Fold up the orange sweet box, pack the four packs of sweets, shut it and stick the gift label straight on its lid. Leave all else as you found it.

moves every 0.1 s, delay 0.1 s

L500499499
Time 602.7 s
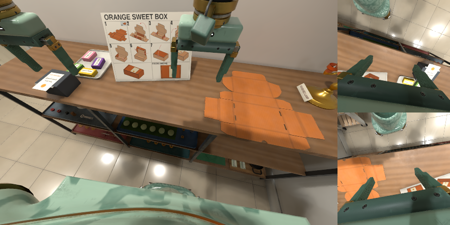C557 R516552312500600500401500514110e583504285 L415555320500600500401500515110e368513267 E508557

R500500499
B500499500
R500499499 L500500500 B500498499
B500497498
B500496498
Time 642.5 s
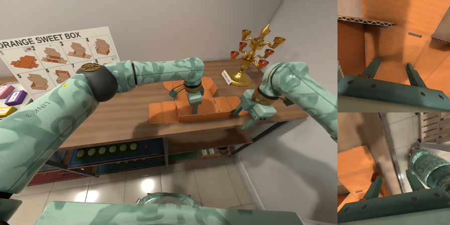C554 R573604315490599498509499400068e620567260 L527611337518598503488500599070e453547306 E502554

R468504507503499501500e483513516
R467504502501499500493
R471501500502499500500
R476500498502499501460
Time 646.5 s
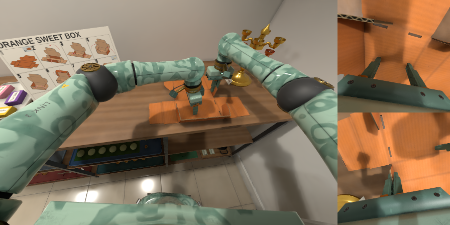C554 R557605362500600495401500490003e583552297 L527611337518598503488500599070e453547306 E502554

R502498491532500503500e555522461 L490463503495482503500
R502498489534499504500e548525457 L484463507492469504488
R501500489533499504500 L481466510491462505500
R501501489530499503500 L480470511491460506493
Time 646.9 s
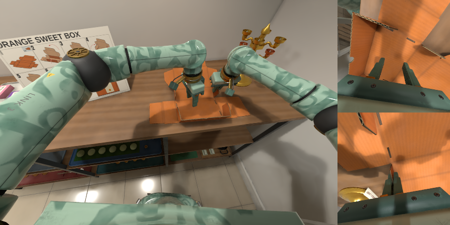C554 R558602359496592539400500491003e606559282 L523598338514599500463505593050e451537306 E502554

R500503492519499502500 L480477513491459506500
R500504496 L479484515492459507496
L479491516492460507500e506487496
L478496516493460507496e506494498
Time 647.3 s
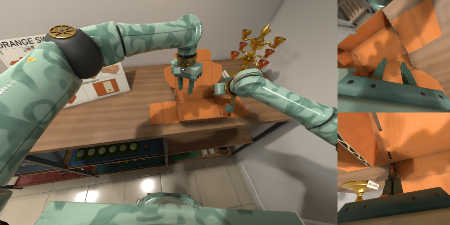C554 R558601356493576565400500490002e614565271 L514588344507600494417509554039e451529306 E502554

L478498516494460507500e504507500
L479500515494462507500e505514500
L486501510496475505500
L495501503499491502500
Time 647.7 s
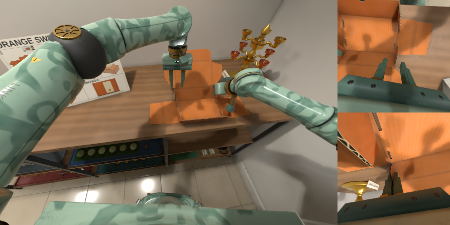C554 R558601356494576564400500490002e614564271 L505587350503599487400502498035e454530305 E502554

hold
hold
L500500500500500500500
hold
L501506500500500500497
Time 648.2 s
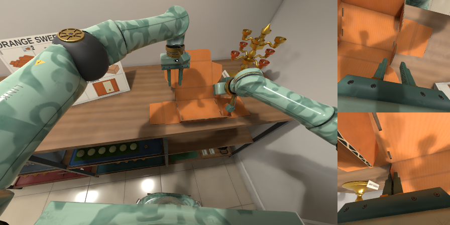C554 R558601356494576564400500490002e614564271 L503587351502599486401501490035e454530305 E502554

L502518498
L502528497500499500496
L502531497500498500500
L502526498500499500490
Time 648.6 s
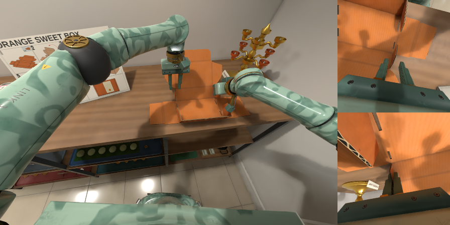C554 R558601356494576564400500490002e614564271 L504594351502599486401500489030e454534306 E502554

L501515498
L500506499500500500480
hold
L499501501
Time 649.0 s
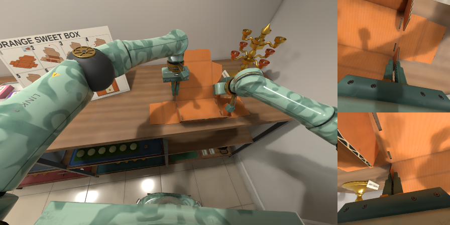C554 R558601356493576564401500490002e614564271 L505601350502599486401501488003e454538306 E502554

hold
R501505499500500500533
hold
hold
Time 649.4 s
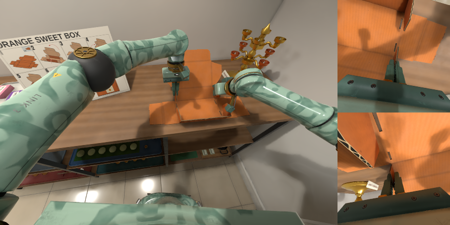C554 R558602356493577564401500489023e614565271 L504601350502599485401500488002e455538306 E502554

hold
R500490494
R502472483 L500501500
R502463475497493497505
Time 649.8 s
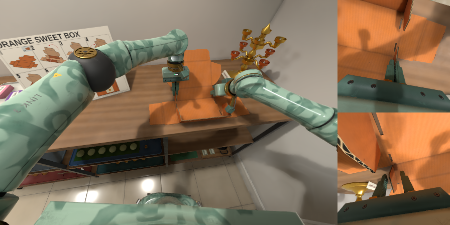C554 R558601355493577564401500490035e615564270 L504601350502599485401500488002e455538305 E502554

R501470476493477491500
R500482480489465487506 L500501499506499501500
R501491484488460487500 L500500497515499502500
R501496486488459487506 L500501494523500503500
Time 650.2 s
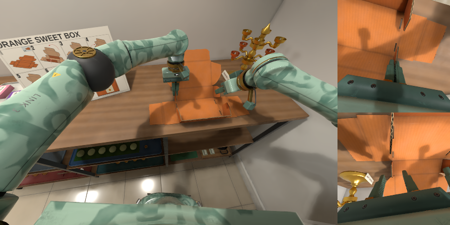C554 R558589345485583554408508462047e620556268 L504601350501599488401500488002e453537306 E502554

R501498487488459486500 L500501491526500503500
R502499488488458485506 L501502490526500503500
R503498488487458485500 L501504491525500504500
R504498488487458486506 L500505491525500504500
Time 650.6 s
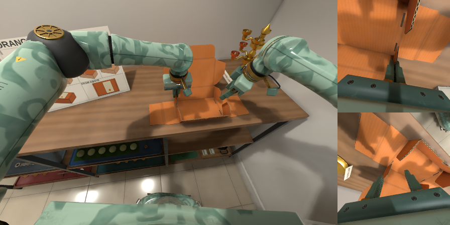C554 R559588340479594527449513415059e618551272 L505601347498597524401501488002e442528307 E502554

R505498488488459486500 L500506491525500504500
R505498490490465487500 L500506492520500503500
R503498495494481492500 L500504495510500502500
R501500499498494497500 L500503498
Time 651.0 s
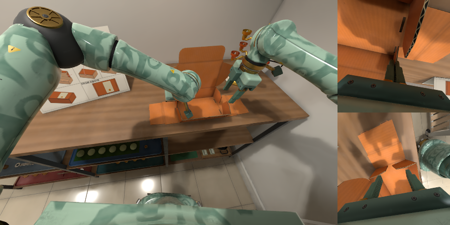C554 R561587335491600501507502400065e612547280 L505602343494581558401501488002e446523306 E502554

hold
hold
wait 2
R499499499
hold
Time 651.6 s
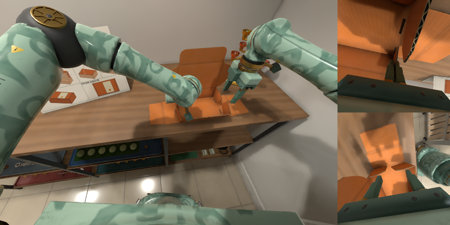C554 R561587335493600499512500401065e611546281 L505602343493580560401500488002e447523306 E502554

R500499499
hold
hold
R498507501
R497514501500499500500
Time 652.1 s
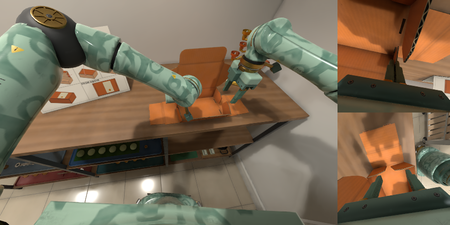C554 R561587334493600499512500401065e611546281 L505602343493580560401500488002e447523306 E502554

R498515501
R499512501
R500508502
R499505504
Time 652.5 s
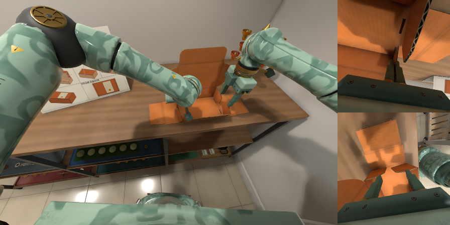C554 R561593335493600499513500401065e610550281 L505602343493580560401500488002e447523306 E502554

R499505507
R499506508
R499507508
R499508507
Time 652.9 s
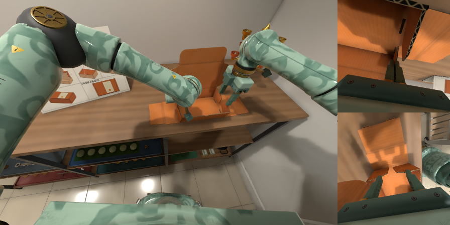C554 R560594338493600499513500401064e608551282 L505603343493580560401500488002e447523306 E502554

R499507504
L500503499499499500532
hold
hold
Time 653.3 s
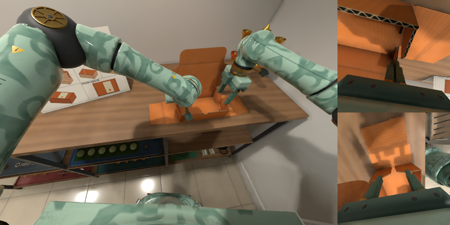C554 R560595340493600499513500401064e607551284 L505603343493580560401500488002e447523306 E502554

hold
L500499499
L500503492499500500500
L501506485498500499500
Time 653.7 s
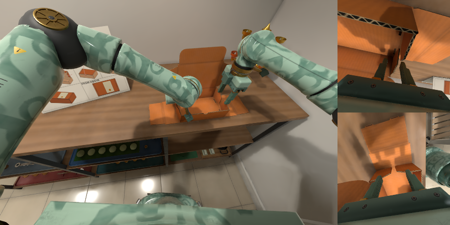C554 R560595340493600500513501401064e607551283 L505603343493580559401500487034e447523306 E502554

L501508481
L501508481499500500500
L501505488
hold
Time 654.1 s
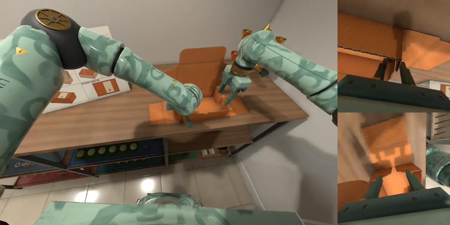C554 R560595340493600500513501401064e607551283 L506606335493581558401501488034e448523306 E502554

hold
L500500500499500500500
hold
hold
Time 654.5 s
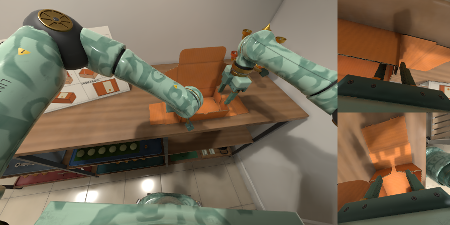C554 R560595340493600500513501401064e607551283 L506607334493582557401500488034e449524306 E502554

hold
hold
L500500500
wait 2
L500500499500500500466
hold
L500500500
hold
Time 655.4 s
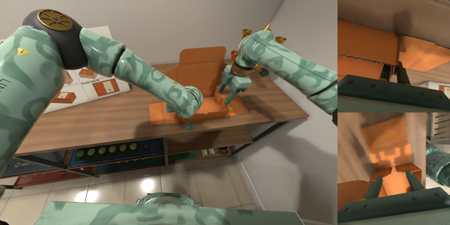C554 R560595340493600500513501401064e607551283 L506607334493582557401501487005e449523306 E502554

R500505499
hold
R502499497499502500497
R506488493498505500500
R514482490498514501487
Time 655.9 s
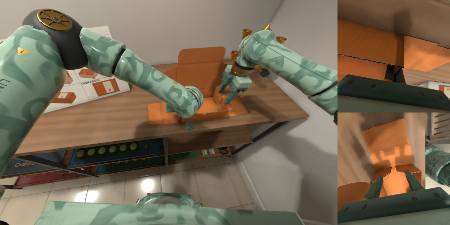C554 R561594339493600499511500401061e608551283 L506607334493582557401500487002e449523305 E502554

R522485490497526502500
R527492492496534502488
R528496496496536501500 L500500500500500498500
R529500500496537501489
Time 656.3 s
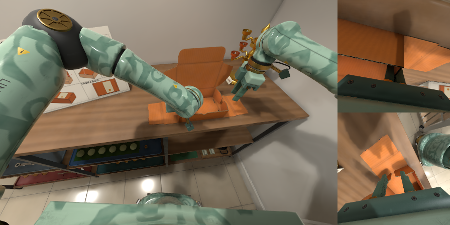C554 R570589336490599498472496404036e614546278 L505607334493582557401500487002e449523305 E502554

R529502504495537501500 L499500500500500497500
R529504506495537501490 L499500499500500497500
R529505508495537500500 L499500499500500497500
R529505508495536500492 L500500500500500498500
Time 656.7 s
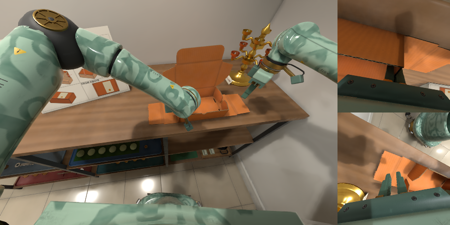C554 R583590338487599498426489434015e618543273 L505607334496582557401504488002e447524306 E502554

R529505508495536500500 L500500500500500498500
R529514509495532503495 L500500499501500497500
R529528513495524509500 L499500499501500497500
R521537512496515511500 L499500500500500497500
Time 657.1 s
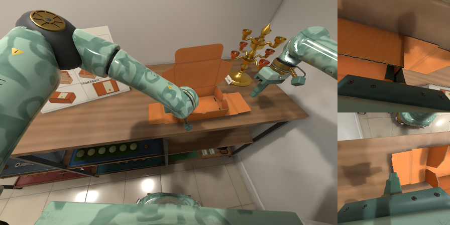C554 R595595342481598497404481479000e619543272 L505607334499582558401508488002e445524306 E502554

R506536505498506510500
R491525499499501509500 L499500500500500498500
R480512497500500509500
R480498498500500509500
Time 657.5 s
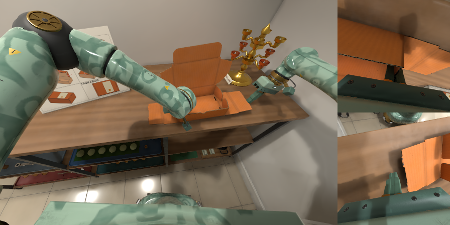C554 R596608344466594495407465489000e616550274 L505607334501581558401510487002e443524306 E502554

R487487498499500509500
R491478499499500510500
R489475498499499511500
R482473497499499513500
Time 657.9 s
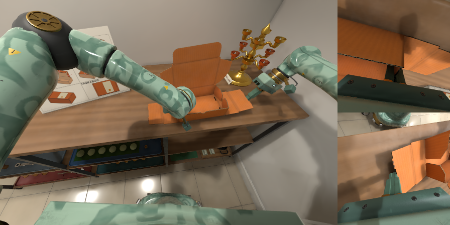C554 R591602343453588494413453490000e616550274 L505607334501581558401510487002e443524306 E502554

R476471497498500514500
R473474498498500512500 L501500499500500501500
R472482499499500508500 L502500499500500503500
R474492501499500504516 L502500499499500505500
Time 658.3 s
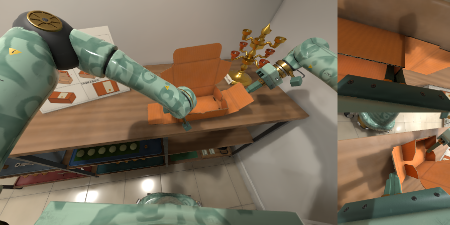C554 R581591342439578492422438490000e617549274 L505607334500582558401509487003e444524306 E502554

R476498501500500499500 L502500500499500506500
R477502501501500497539 L502500500499500505500
R477505501501500496500
R476506501500500496519
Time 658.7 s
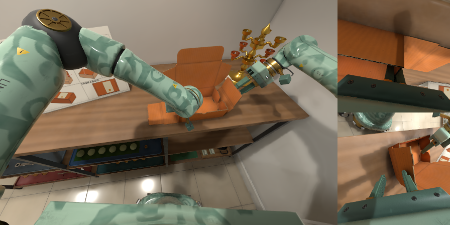C554 R571590343439579493421439490045e616549275 L505607334493582557401500487003e448523306 E502554

R473506501500500497500
R473506501501500496493
R474509501501500493500
R479511501502500487487
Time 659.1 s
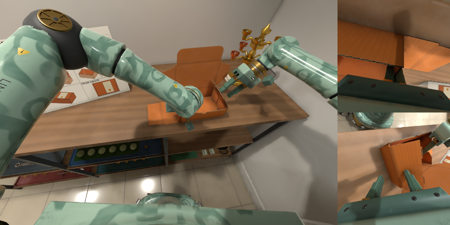C554 R560593344445583493418444490056e613550278 L505607334493582557401500486003e449523306 E502554

R485511500503500481500 L501500499500501500500
R492512500507500476500
R496512501513501475500
R500512502520502479500
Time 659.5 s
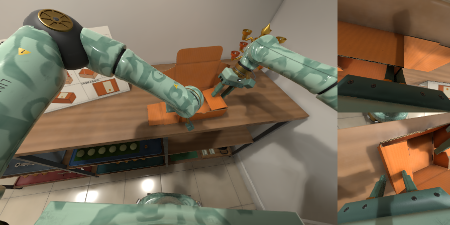C554 R555597344471596500405471487044e609548282 L505607334492582557401500487003e449523305 E502554

R503514503524503484500
R506515503526503489492
R508514503526503493500
R509509503524502497482e516510479
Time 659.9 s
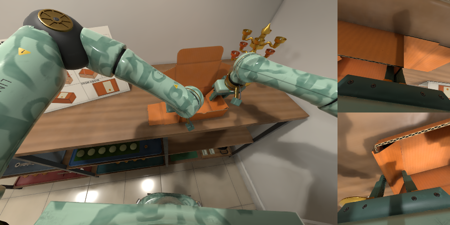C554 R556603345492594534401496486036e613549279 L506607334493582557401500487003e449523305 E502554

R508504504521501500500
R509500504519501502487
R510500504517501501500
R509500503512501500500
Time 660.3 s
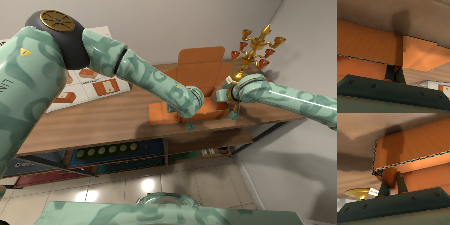C554 R558604347491579560401498487016e619554270 L506607334492582557401500486003e450524305 E502554

hold
hold
hold
R504501502501501498484
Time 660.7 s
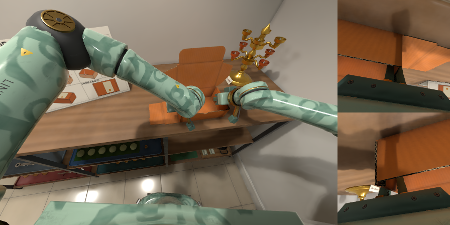C554 R558604347490575566401498486016e621555267 L506607334492582557401500486003e450524305 E502554

R503501502
hold
R502502502500501499497
R503505502 L499504499
R503508502 L499508499
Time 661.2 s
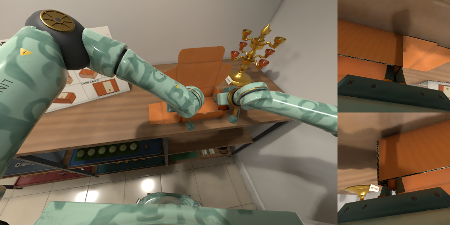C554 R558604347490574566401499486009e621555267 L506607334492582557401500486003e449524305 E502554

R503509502 L499513499
L499517499
R503510502499502499508 L499517498
R503510502 Le500504501
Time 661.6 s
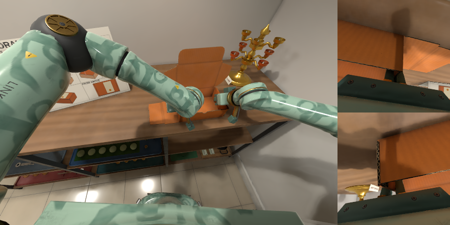C554 R558605347490574567401499486010e621556267 L506609335492582557401500486002e450526306 E502554

R503508502 L499506498
R503510501 L499503498
L499502498
hold
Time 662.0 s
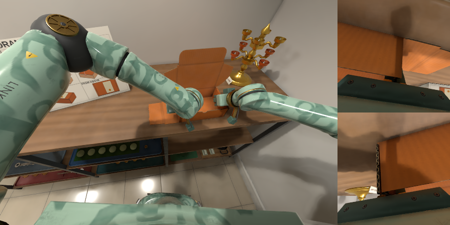C554 R558606347490575566401499486010e620556267 L506609335492582557401500486003e450525306 E502554

R503507502
hold
R503507502502501500504 L499501498500501499525
R503506501 L500496498
R502504501501502499490 L501487497
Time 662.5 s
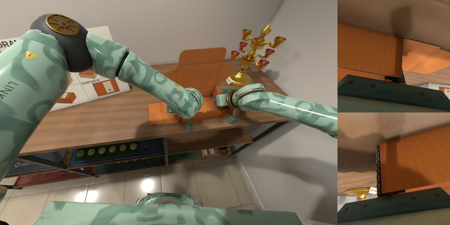C554 R558606347490575565401499486010e620556267 L506609334492582556401500486004e450525306 E502554

R501503500 L502471495
R500502500 L499459491499501500495
R500501499 L486461489494501498500
L472472489487501495485
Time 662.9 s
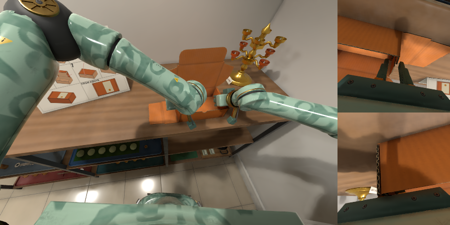C554 R558606347491575565401500487009e620557267 L506598332493582556401501487028e448517304 E502554

R500501500501500501500 L456489490479501492500
R501501501501500502500 L445502491474502490494
R502501501501501503500 L440508491472502489500
R502501501501501503500 L442511492473502488495
